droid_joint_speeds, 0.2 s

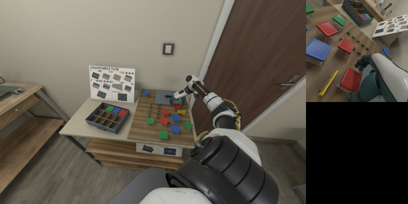R joints 14 64 64 96 -78 -73, 386 -587 68, 0 0 -100, 69 73 0, 66, tips 15 6 124, 23 88 125, 6 87 125, -10 40 66, -21 39 60. Torso joints 395. Base. Head -40 43. Camera 61 -60 661, 55 -46 -69, -64 -77 1

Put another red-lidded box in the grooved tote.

[0.09, -0.16, -0.17, -0.15, -0.01, -0.13, 0.30, 0.000, 0.000, 0.000, 0.000, 0.000, 0.000, 0.000, 0.000, 0.000, 0.000, 0.000, 0.000, 0.000, 0.000, 0.000, 0.000, 0.000, 0.000, 0.00, 0.00, 0.00]
